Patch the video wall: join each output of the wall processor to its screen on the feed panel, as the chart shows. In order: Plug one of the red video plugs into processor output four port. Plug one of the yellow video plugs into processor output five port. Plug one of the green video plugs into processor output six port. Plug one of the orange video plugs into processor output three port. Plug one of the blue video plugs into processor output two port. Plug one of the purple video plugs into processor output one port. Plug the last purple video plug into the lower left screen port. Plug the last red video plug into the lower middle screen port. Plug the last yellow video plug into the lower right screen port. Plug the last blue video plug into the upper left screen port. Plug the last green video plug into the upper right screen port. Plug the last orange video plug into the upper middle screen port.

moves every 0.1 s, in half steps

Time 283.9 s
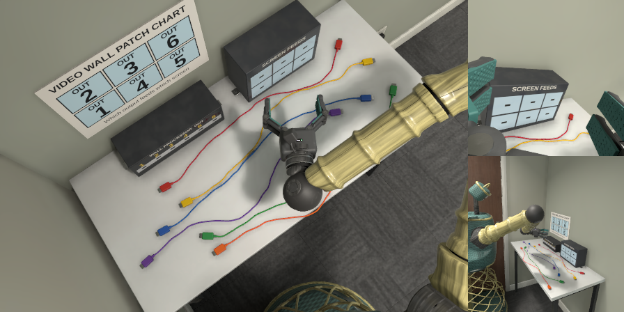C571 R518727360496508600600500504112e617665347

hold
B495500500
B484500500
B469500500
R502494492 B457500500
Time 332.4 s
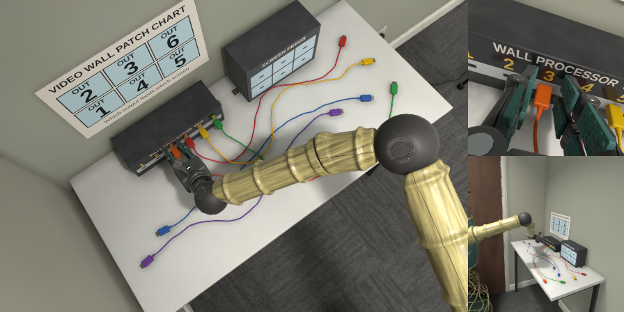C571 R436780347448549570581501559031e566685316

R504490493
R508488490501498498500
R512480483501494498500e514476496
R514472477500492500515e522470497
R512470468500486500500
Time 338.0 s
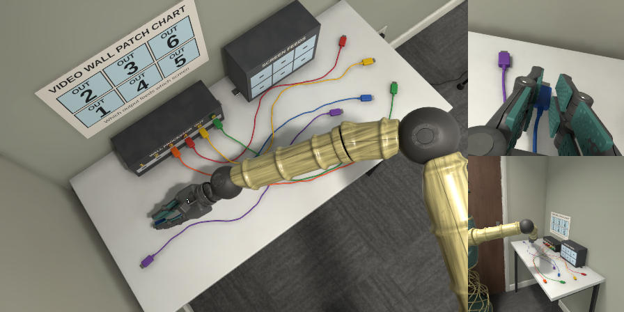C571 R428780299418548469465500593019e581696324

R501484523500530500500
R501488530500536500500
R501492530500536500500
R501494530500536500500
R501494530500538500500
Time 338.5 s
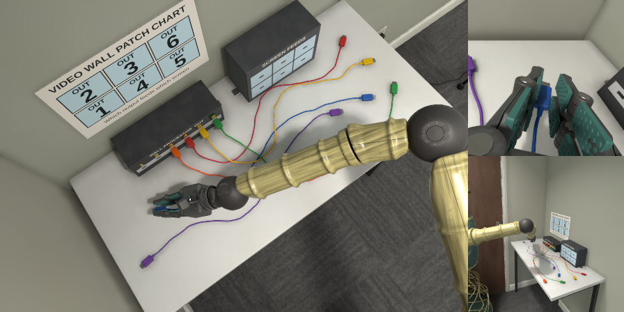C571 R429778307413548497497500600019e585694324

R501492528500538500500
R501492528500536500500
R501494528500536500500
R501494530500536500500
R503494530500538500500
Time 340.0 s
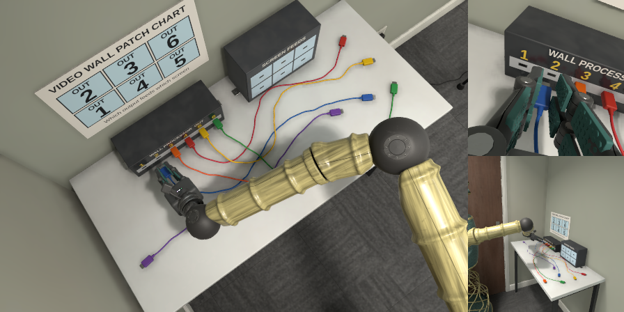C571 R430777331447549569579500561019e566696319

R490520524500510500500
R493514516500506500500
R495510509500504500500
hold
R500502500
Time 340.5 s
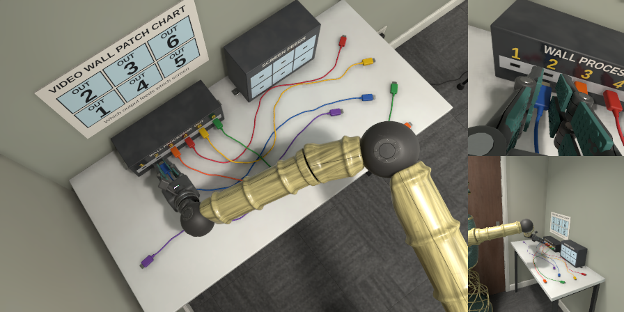C571 R428780334450549571582500557019e563699318

hold
hold
R498498506
R494498511
R494498511
R494498511
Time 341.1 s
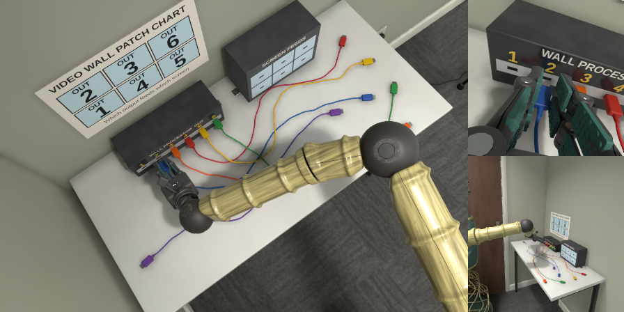C571 R427780336450549571582500558019e563699318

R495498509503500499500
R496500507
R496500507
R495500509
R493500508
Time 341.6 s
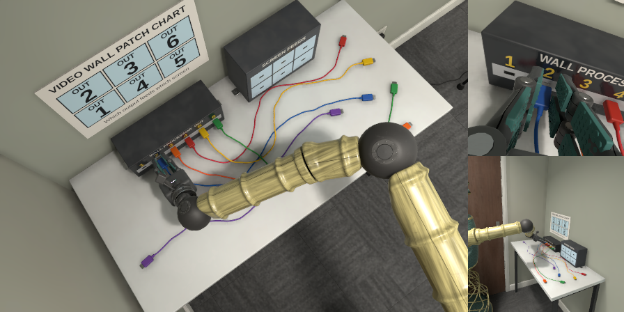C571 R426780338450548572582499558019e562700318

R492500510
R491500514501502503500
R489502515505500504500
R488502517507500504500
R488502517
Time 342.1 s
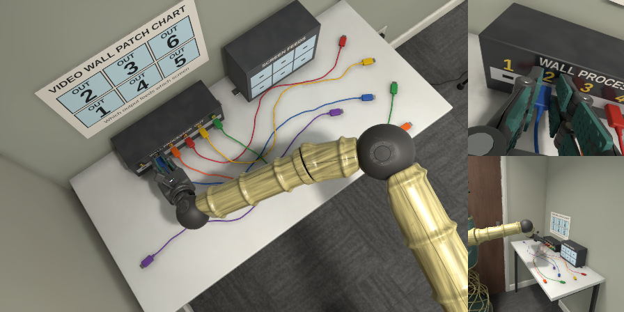C571 R425780340450547572582499557019e561701318

R487502519
R490502518
R497500510501500503500
R502500501500500500500
R503500499500500500500
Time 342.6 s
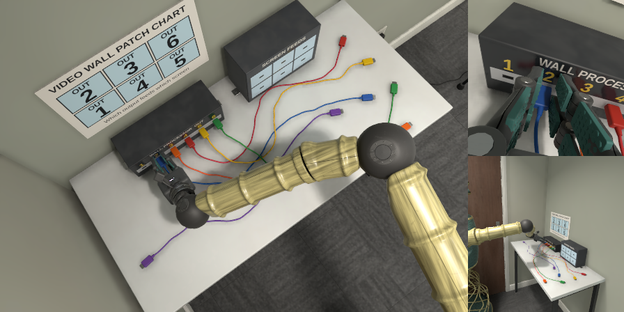C571 R425780340450548572582500557019e561700318

hold
hold
R500500500498500499512
R499498502
R500498500
R501494496
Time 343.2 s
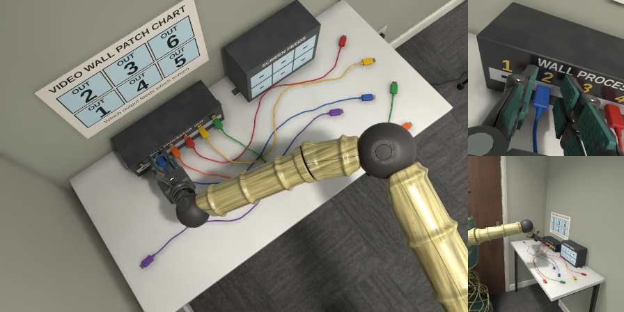C571 R425780340450549571582500557031e562700318

R504490493
R508486490500498500500
R513480481501492498500
R515472473501488498515
R513470466501484498500
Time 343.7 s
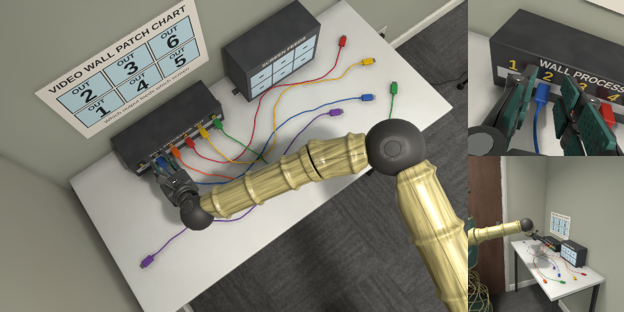C571 R428775336447549569579499561031e566696319

R509474461501478498500
R504484457499472497500
R496492454499468497500
R492498453499464497500
R490504453499462497500
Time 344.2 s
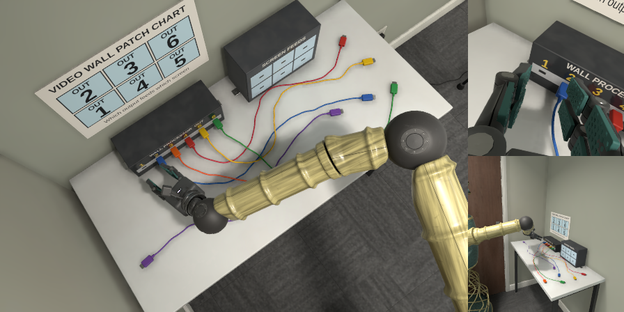C571 R428771324431550553560498580046e574692321

R488506452499462496500
R488504454501462496500
R488502452499462497500
R490502453499462497500
R491502451499462497500
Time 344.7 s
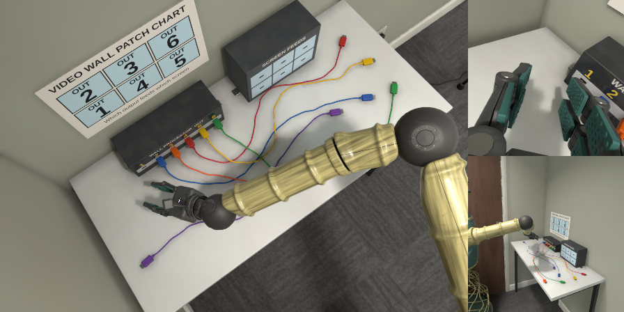C571 R425772311419553526529497596046e577689321

R491504451499462496500
R489504450499460496500
R488502452499460497500
R490504453499462497500
R490504453499462496500
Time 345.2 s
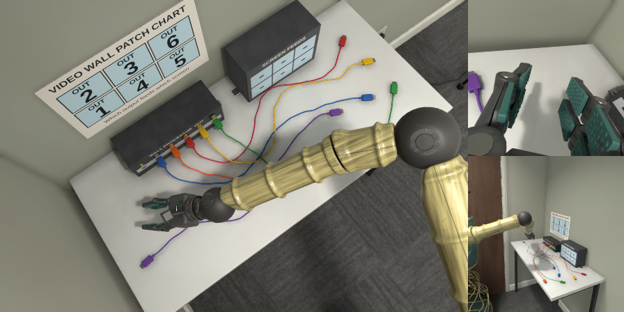C571 R423773298416555496493497600046e574681317

R491504451499462496500
R491502451499462496500
R493504451499462496500
R492504453501464496500
R491508451499464496500e459494478
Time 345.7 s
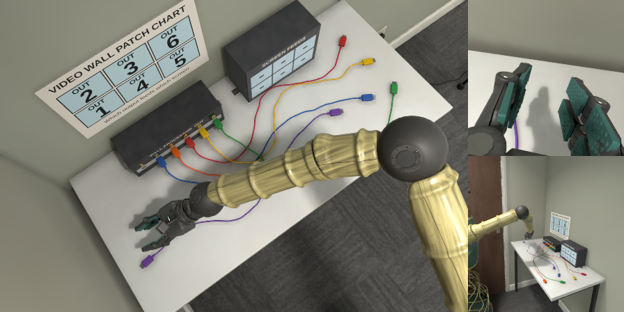C571 R421774286424557470462498592046e562672308

R492510453499464497500e459504483
R494514460499470497500e463506484
R495516463501476498500
R499514472501484498500
R499512483500490500500
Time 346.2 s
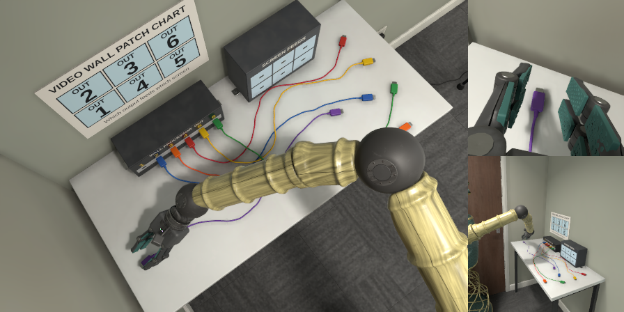C571 R419778274437559449437500578046e553673304

hold
hold
hold
hold
R498506499497498501488
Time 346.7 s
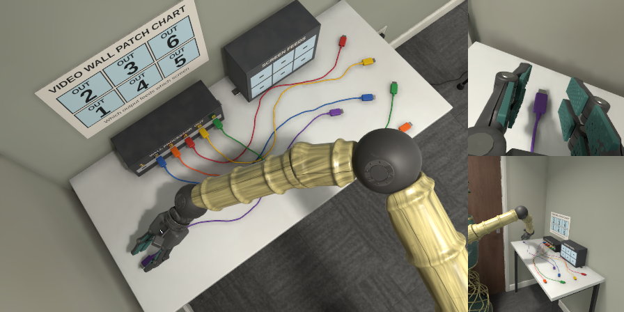C571 R419778273438559448436500576046e553674305

R497512501495498503500
R497522501494496506500
R497528501491494510500
R496532501491494510500
R494532500493496508500
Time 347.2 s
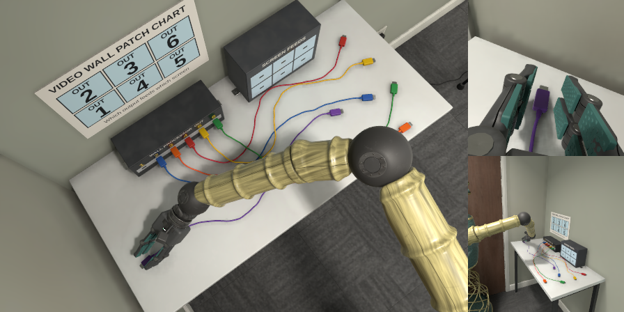C571 R418785274437551441432501573034e554686310

R495526496496498505500
R498520499
R500512500
R500506500
hold
R500504500500500500466
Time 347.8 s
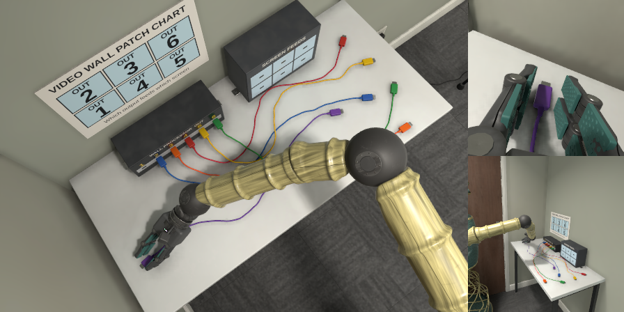C571 R417789273436549440432501573034e554693312

hold
hold
R498504499
hold
hold
R497498501502502501500
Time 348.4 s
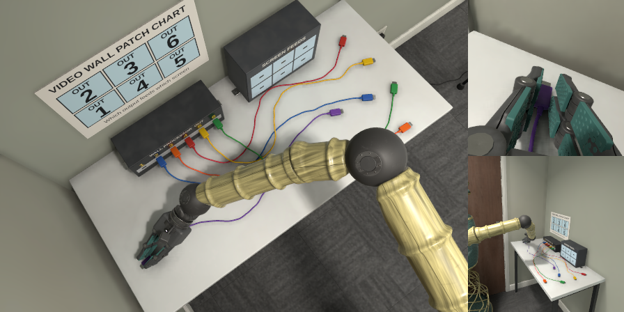C571 R418789273436549440432501573019e554693313

R499490504502504501500
R500474506500506500500
R501464511500510500500
R499464516500516500500
R499466523500522500500
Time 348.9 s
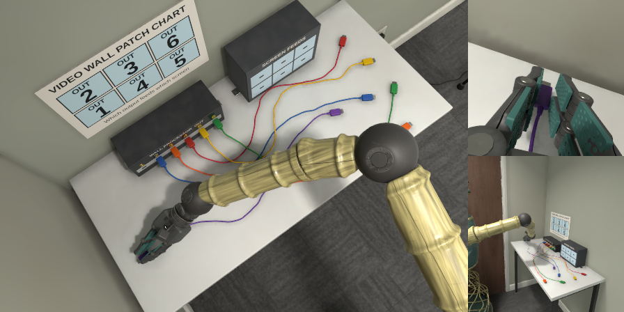C571 R417782277430549447440500580019e557688313

R501476530500528500500
R501484534500534500500
R503490537500536500500
R502492539499538502500
R502494539499538502500
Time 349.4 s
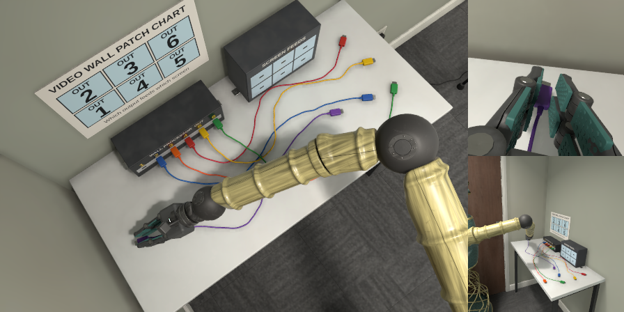C571 R417778286418549470465500594019e568689318

R503496537500538500500
R503494537500538500500
R503494537500538500500e530556523
R502494539499538502500e522554518
R502494539499540502500e512554514
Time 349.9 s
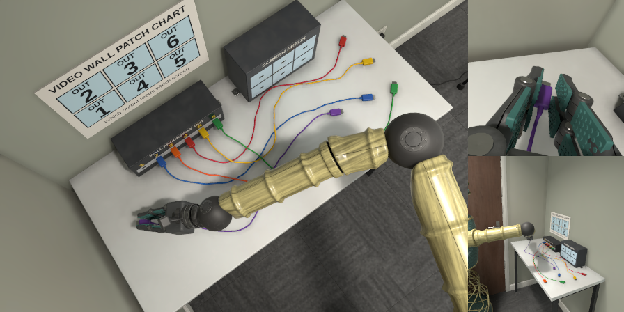C571 R418777297413549503504501600019e576702324

R501494536502540501500
R503494537502538501500
R503496537500538500500
R503494537500538500500
R501494536500538500500
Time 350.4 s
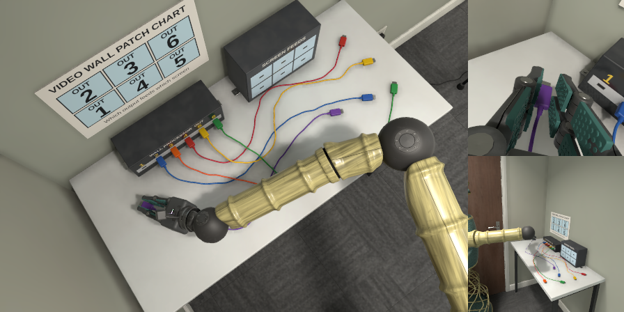C571 R419775308420549534539500592019e575710325

R501494536502540501500
R501494536502540501500
R503496535500538500500
R501498534500536500500
R499500535500534500500
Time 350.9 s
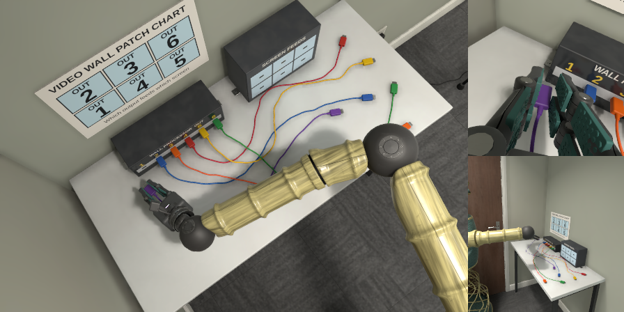C571 R420774318436549560569500573019e567712322

R495508534500530500500
R491516533502526501500
R491522529502520501500
R490522524500514500500
R492516518500508500500
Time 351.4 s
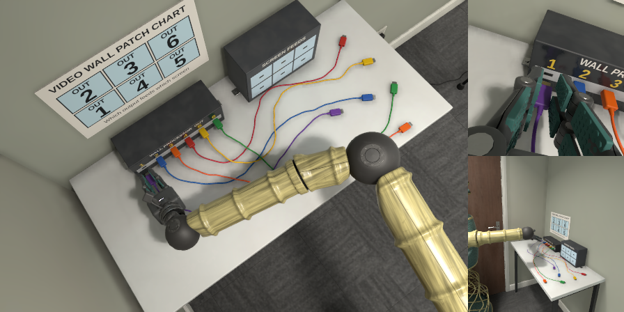C571 R418778326449549571581500559019e558716319

R495510509500504500500
R497506503
hold
hold
hold
R499498504
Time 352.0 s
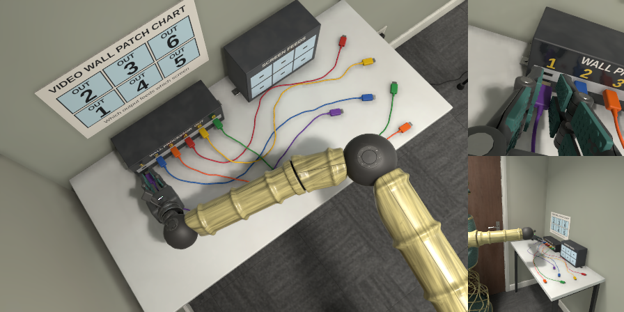C571 R418780327450549572582500557019e557717319

R495498509500498500500
R494498513500496500500
R494498511500494500500
R495498509
R494500506
